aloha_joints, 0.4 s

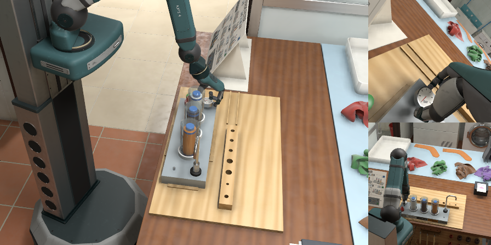R joints -23 45 121 -14 0, 480 196 70, -15 -7 -99, 91 39 -16, 30, tips 15 13 125, 15 73 125, 7 44 70. Torso joints 776. Base. Camera 922 -1009 1096, -31 68 -66, 90 43 3
[-0.403, 0.793, 2.119, -0.252, -0.007, 0.31, 0.015, 0.013, 0.125, 0.015, 0.073, 0.125, 0.007, 0.044, 0.070, 0.776, 0.000, 0.000, 0.000]

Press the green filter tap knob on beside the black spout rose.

[-0.410, 0.729, 2.153, -0.229, -0.005, 0.36, 0.015, 0.012, 0.125, 0.015, 0.081, 0.125, 0.006, 0.044, 0.074, 0.776, 0.000, 0.000, 0.000]
